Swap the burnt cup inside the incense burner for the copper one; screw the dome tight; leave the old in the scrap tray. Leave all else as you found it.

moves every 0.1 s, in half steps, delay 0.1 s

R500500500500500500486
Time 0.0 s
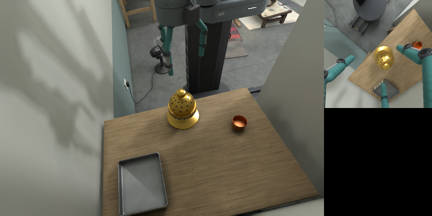C554 R502590364499600500599501512128e525489411

R499500498500528500500
R499500496500570500500
R500500493500598500500
R501500487500606500500
R500500483500606500500
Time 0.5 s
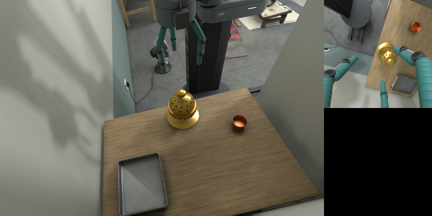C554 R502590362500600500586500450114e527489408

R499502477500606500500
R498506472500604500500
R499508469501604502500
R498512465501606502500
R499516462498606501500
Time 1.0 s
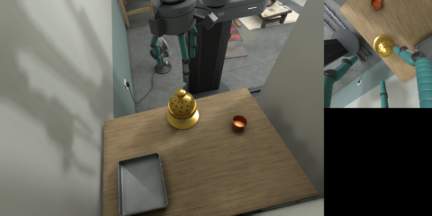C554 R501591356500600501515501401114e528491402

R499520467498604501500
R498524472501604502500
R500526478501606502500
R500524486498606501500
R499520491498606501500
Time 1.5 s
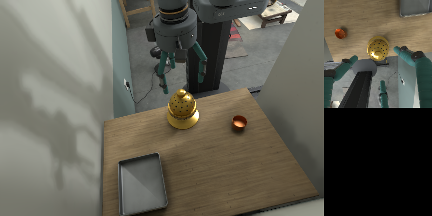C554 R501598348501600501419501442114e529497391

R499516496499604503500
R501512494501604502500
R502508496501604502500
R500504500500578500500
R498502501500536500500
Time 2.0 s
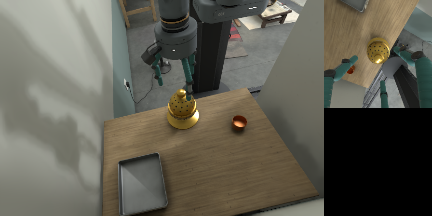C554 R501601347500600500403500525114e531499389

hold
hold
hold
R501510502500502500500
R501522502500506500500
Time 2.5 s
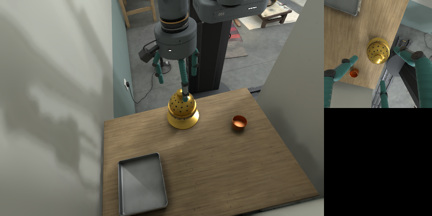C554 R501601347500600500406500533114e531499388

R501540502500508500500
R503554501498508501500
R501566502498508501500
R500568500500510500500
R498564501500510500500
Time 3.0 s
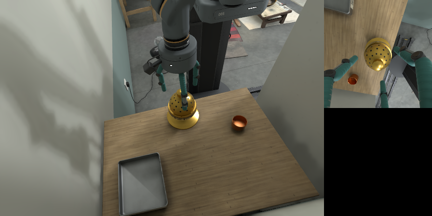C554 R501615347500600500408500540114e529503385

R499556498499508503500
R500540500499508503500
R501524502500508500500
R500512500
hold
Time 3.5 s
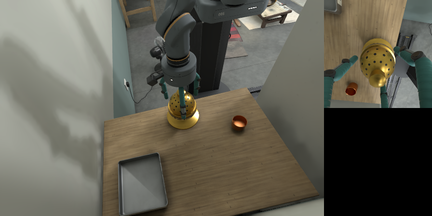C554 R501626347500600501412500547114e526510379

hold
hold
R501498502500500500460
R500500500500500500460
R500500500500500500460
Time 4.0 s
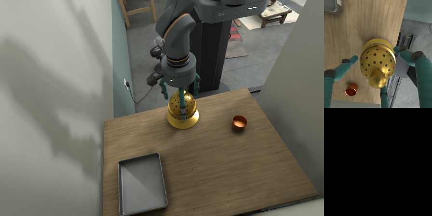C554 R501626347500600500412500547109e526510379

R500500500500500500460
R500500500500500500460
R499500503500500500460
R499500503500500500490
R499500503500500500490
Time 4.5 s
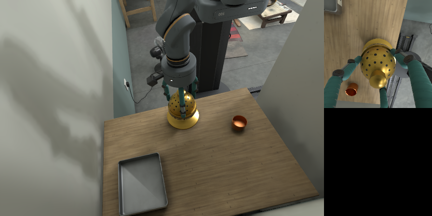C554 R501626347500600500412500547095e526510379

R499500503500492500490
R499500503500454500500
R499500503500412500500
R499500503500392500500
R499500503500388500500
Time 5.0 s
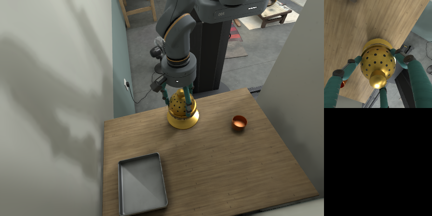C554 R501626347500600500400500496094e525509379

R499500503499388498500
R499500503499390498500
R499500503499390498500
R499500503499390498500e482492502
R499500503499390498500
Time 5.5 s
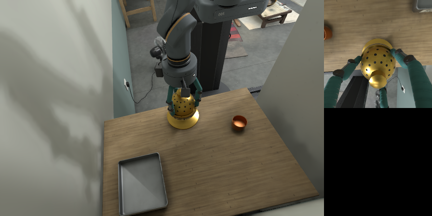C554 R501626347499600500444500417094e524508379

R499500503499390498500
R499500503499390498500
R498500501501390497500
R498500501501390497500
R498500501501390497500
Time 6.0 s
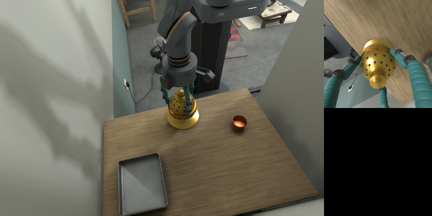C554 R501626347499600500542500409094e521507379

R498500501501390497500
R498500501501390497500
R498500501502390499500
R498500501502390499500
R498500501502392499500
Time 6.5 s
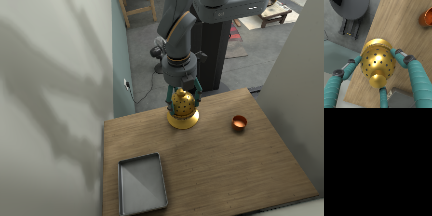C554 R501626347500600500599500489094e518506380

R498500501502392499500
R498500501502392499500
R498500501502390499500
R498500501502390499500
R499500503502392499500
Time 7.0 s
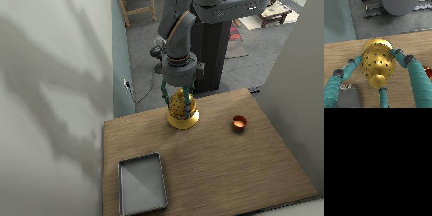C554 R501626347499600500552500585094e516506381

R499500503502392499500
R499500503502398499500
R499500503502436499500
hold
R499500503502498499500
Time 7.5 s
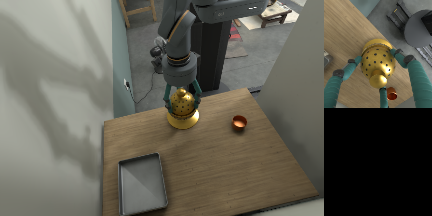C554 R501626347499600500485500599094e515507382

hold
hold
R499500503502500499510
hold
hold
hold
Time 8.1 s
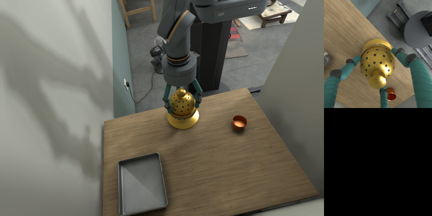C554 R501626347500600500485500599105e515507382

R501500497500508500500
R501500497500546500500
R500500500500588500500
R500500500500608500500
R502500499500610500500
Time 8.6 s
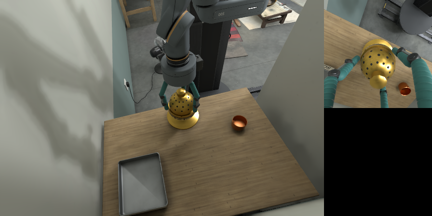C554 R501626347500600500529500596105e515507382

R502500499501610502500
R500500500501610502500
R500500500501610502500
R500500500500610500500
R500500500500610500500
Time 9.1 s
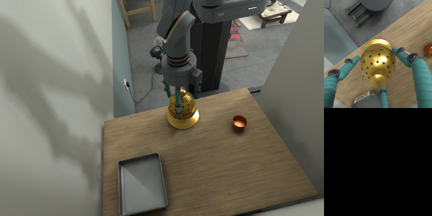C554 R501626347500600500597500523105e517506380

R500500500500610500500
R500500500501610502500
R500500500501610502500
R500500500501608502500
R500500500500610500500
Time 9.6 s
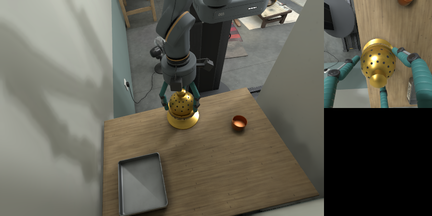C554 R501626347500600500562500421105e520507379

R500500500500610500500
R500500500501610502500
R502500499501608502500
R502500499501602502500
R500500500500564500500
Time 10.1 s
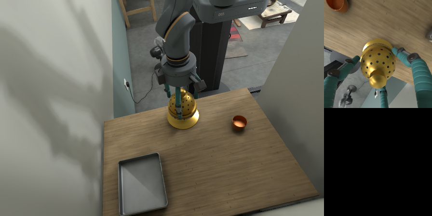C554 R501626347500600500465500406105e522508379

R500500500500522500500
hold
R500500500
R500500500500498500460
R500500500500500500460
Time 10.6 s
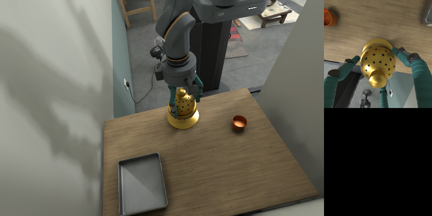C554 R501626347500600500456500410105e522508379

R500500500500500500460
R500500500500500500460
R500500500500500500490
R500500500500500500490
R500500500500492500490
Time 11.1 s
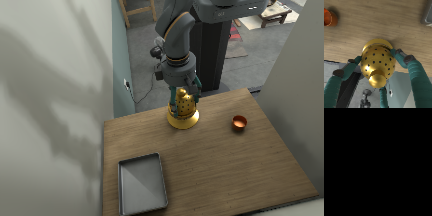C554 R501626347500600500456500410095e522508379

R500500500500454500500
R500500500500412500500
R501500502498392501500
R501500502498390501500
R501500502500390500500
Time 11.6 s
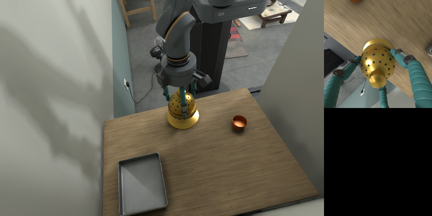C554 R501626347500600500520500402095e521507379

R501500502499390498500
R501500502499390498500
R501500502499390498500
R501500502499392498500
R501500502499392498500
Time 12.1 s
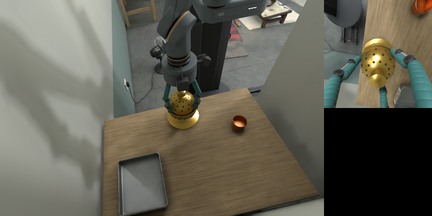C554 R501626347499600500597501477094e519506380

R499500503499390498500
R499500503501390497500
R499500503501390497500
R499500503501390497500
R499500503501390497500
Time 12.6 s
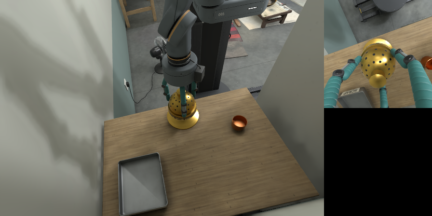C554 R501625347499600500569501572094e517506381

R499500503501390497500
R499500503501390497500
R499500503502398499500
R499500503502438499500
R498500501502478499500
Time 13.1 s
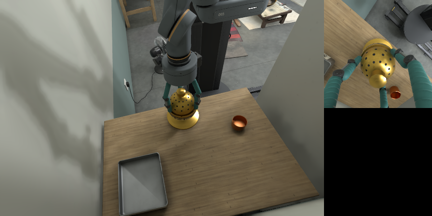C554 R501625347499600499489501599094e515506382

hold
hold
R498500501502502499510
hold
hold
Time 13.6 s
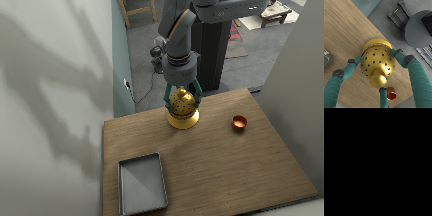C554 R501625347500600500485500599099e515506382

hold
R500500500500508500500
R500500500500546500500
R500500500500588500500
R502500499500606500500
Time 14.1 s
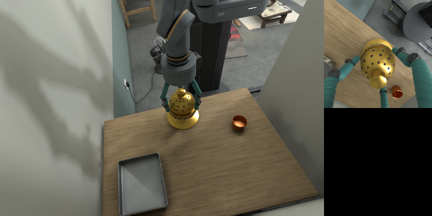C554 R501625347500600500519500598105e515506382

R502500499500610500500
R500500500501610502500
R500500500501610502500
R500500500500610500500
R500500500500610500500
